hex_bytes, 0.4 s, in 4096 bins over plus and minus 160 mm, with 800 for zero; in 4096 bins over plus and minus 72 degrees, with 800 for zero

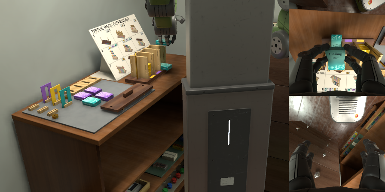R 371 523 1437, 0 100 0, -100 0 -3, 126, tips 18 -74 147, 18 74 147, -18 74 147, -18 -74 147. L 87 496 1786, -9 100 4, -51 -1 -86, 33, tips 18 24 146, 18 -26 146, -18 -27 147, -18 25 146. Base. Camera 672, -3 41 91, 100 7 0

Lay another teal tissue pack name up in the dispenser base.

80080080080080080000080080080080080080080080080080080080080E7F487F800800800BCC800800800800800800800800800800800800800800800
